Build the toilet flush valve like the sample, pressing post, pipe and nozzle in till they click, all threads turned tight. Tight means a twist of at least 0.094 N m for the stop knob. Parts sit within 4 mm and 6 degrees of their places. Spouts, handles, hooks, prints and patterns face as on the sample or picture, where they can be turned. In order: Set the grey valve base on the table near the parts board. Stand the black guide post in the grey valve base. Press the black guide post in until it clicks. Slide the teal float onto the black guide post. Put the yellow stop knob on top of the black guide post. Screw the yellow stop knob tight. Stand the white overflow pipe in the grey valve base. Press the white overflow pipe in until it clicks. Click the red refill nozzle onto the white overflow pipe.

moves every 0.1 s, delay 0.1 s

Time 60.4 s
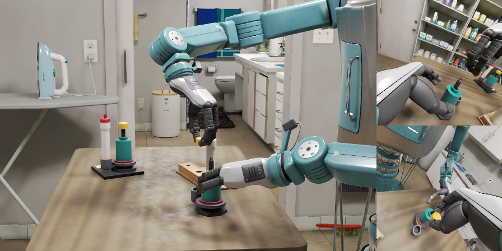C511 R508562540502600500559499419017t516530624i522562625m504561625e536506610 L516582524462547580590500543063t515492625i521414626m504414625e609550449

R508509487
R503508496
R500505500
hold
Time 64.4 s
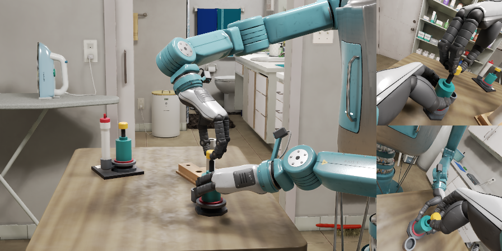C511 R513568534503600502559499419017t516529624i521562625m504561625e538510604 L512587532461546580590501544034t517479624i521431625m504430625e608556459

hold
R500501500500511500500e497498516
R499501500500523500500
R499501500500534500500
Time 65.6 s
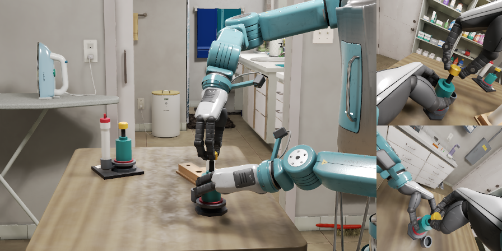C511 R513568533503600498448500414017t515530624i521562625m504561625e538510626 L512587532461546580590501544033t517479624i521431625m504430625e608556459

R498501501500552500500
R498501501500554500500
R499501501501554500500
R499501501501554500500
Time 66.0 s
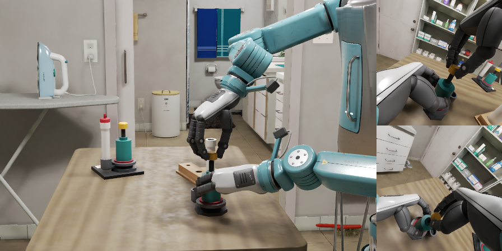C511 R512568533501600496408500462017t515530624i521562625m504561625e540519616 L512587532461546580590501544033t517479624i521431625m504430625e608556459

R499501501501551500500e508503452
R500501501501541500500e505493461
R500501501501529501500e503491473
R500501501500515501500 Lt496481495
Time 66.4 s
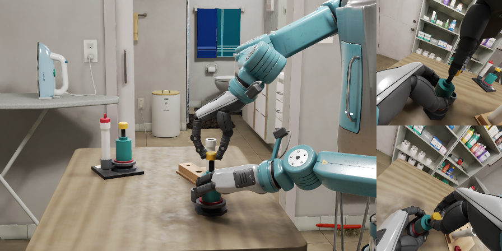C511 R512568533498600497409500542017t515530624i521562625m504561625e544522597 L512587532461546580590501544033t517479624i521431625m504430625e608556459

R500501501500505500500
hold
hold
R499501500500498500500t501513497i500491498m500496499
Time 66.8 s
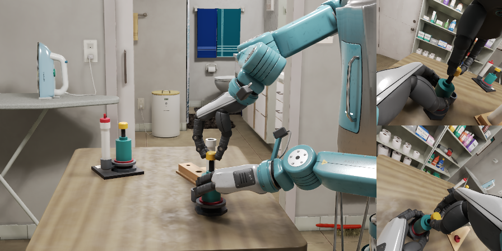C511 R512568534497600498416499554017t516530624i521562625m504561625e544520594 L512587532461546580590501544033t516479624i521431625m504430625e608556459

R499501500500496500500t500504499i500497499m500499499
R500501500500495499500t500499500i500501500m500501500
R500501500500494499500t500499500m500502500
R499501500499487497500t500498500i500502500m500502500
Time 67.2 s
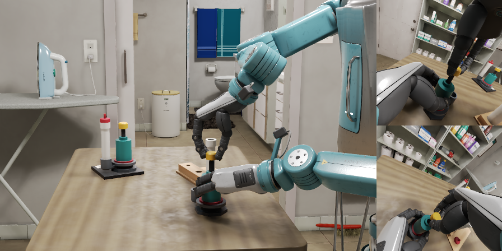C511 R512568534497600498414499551018t516529624i521562626m504561625e544520595 L512587532461546580590501544033t516479624i521431625m504430625e608556459

R498501500499477495500t500498500i500502500m500503500
R498500499499463491500t499494500i500507500m500508500e489490531
R498499498500452488500i500507500m500508500
R498499498502447488500t499497500i500505500
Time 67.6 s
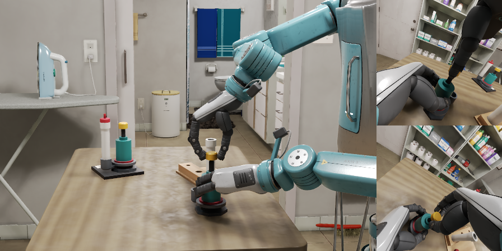C511 R512569534506600497402506519026t516525624i521566626m504566625e541518603 L512587532461546580590501544033t516479624i521431625m504430625e608556459

R498499497503446490500
R499499497503445494500e495487515
R501500498501445497500
R502500499500446499500
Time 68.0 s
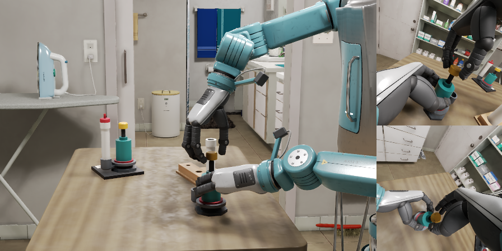C511 R512568533517598512419521445034t515522624i521571626m504571625e538513613 L512587532461546580590501544033t516479624i521431625m504430625e608556459

R501500499499446500500
R501500500500445500500
R502500500500445500500
R502500500500445500500
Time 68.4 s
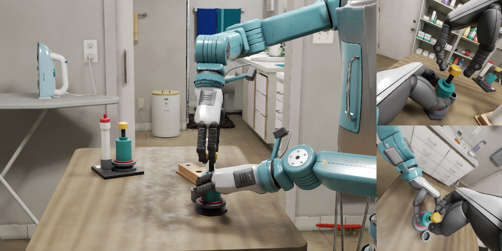C511 R512568533504598521484522404034t515522624i521571626m504571625e538512613 L512587532461546580590501544033t516479624i521431625m504430625e608556459

R502501501500445500500
R502501502500445500500
R501501502500447500500
R500500501500457500500
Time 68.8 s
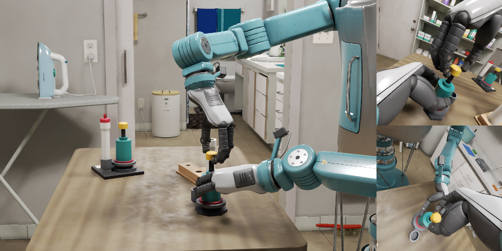C511 R513568534489598518551521416034t515522624i521571626m504571625e538511602 L512587532461546580590501544033t516479624i521431625m504430625e608556459

R500500501500470500500
R500500501500484500500
hold
R499501500500499501500
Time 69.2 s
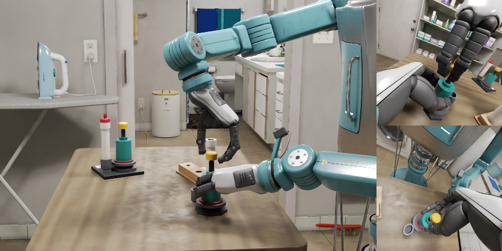C511 R513568534482598509588520457034t515522624i521571626m504571625e540509592 L512587532461546580590501544033t516479624i521431625m504430625e608556459

hold
hold
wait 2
R499501500500499499500t500506500i500494500m500495500
R499501500500497499500t500511500i500489500m500489500
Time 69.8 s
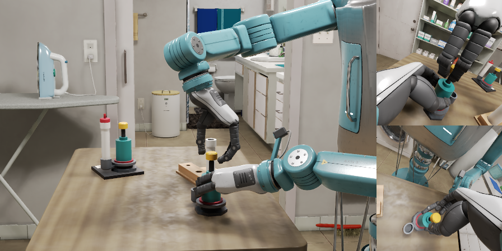C511 R513568534481598509588521458034t515522624i521571626m504571625e540509592 L512587532461546580590501544033t516479624i521431625m504430625e608556459

Rt500505499i500497499m500499499
R500501500501500500500t501510498i500495498m500498499
R500501500500502500500t501516495i499492497m500498498
R500500500500504500500t501517495i499491497e498497504
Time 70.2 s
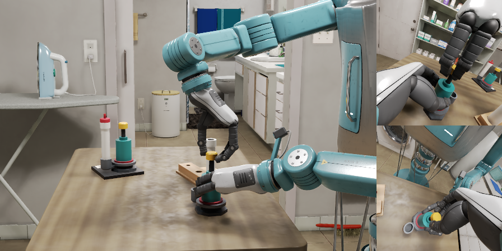C511 R513569534481598509589521460023t515528624i521565625m504566625e541509591 L512587532461546580590501544033t516479624i521431625m504430625e608556459

R500500499500512500500t502517495i500490497m500496499e496499510
R500500498500522500500
R499500497500537500500
R499500497500548500500
